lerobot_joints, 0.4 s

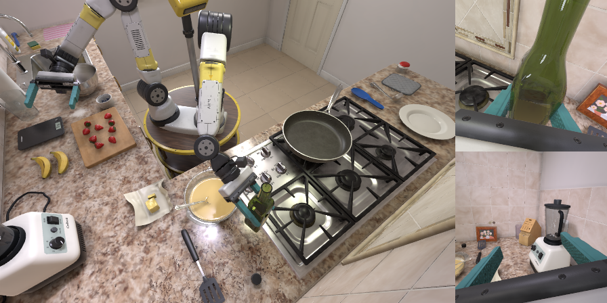R joints 37 -17 -20 135 81 74 39, 438 -306 1282, 90 42 -10, 43 -86 26, 110. L joints 6 14 -6 115 -95 43 -62, 613 462 1128, 44 74 -52, 86 -51 0, 58. Camera 844 415 1732, -58 -14 -80, -21 98 -2
{"right_j1.pos": 36.7, "right_j2.pos": -17.2, "right_j3.pos": -20.1, "right_j4.pos": 135.0, "right_j5.pos": 81.4, "right_j6.pos": 73.8, "right_j7.pos": 38.9, "right_grip.pos": 100, "left_j1.pos": 6.2, "left_j2.pos": 13.6, "left_j3.pos": -6.4, "left_j4.pos": 115.3, "left_j5.pos": -95.1, "left_j6.pos": 43.3, "left_j7.pos": -61.9, "left_grip.pos": 53}

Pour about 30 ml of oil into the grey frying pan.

{"right_j1.pos": 36.7, "right_j2.pos": -17.1, "right_j3.pos": -20.1, "right_j4.pos": 134.9, "right_j5.pos": 81.4, "right_j6.pos": 73.7, "right_j7.pos": 38.9, "right_grip.pos": 100, "left_j1.pos": 10.2, "left_j2.pos": 7.6, "left_j3.pos": -9.1, "left_j4.pos": 114.6, "left_j5.pos": -78.5, "left_j6.pos": 46.1, "left_j7.pos": -72.7, "left_grip.pos": 44}
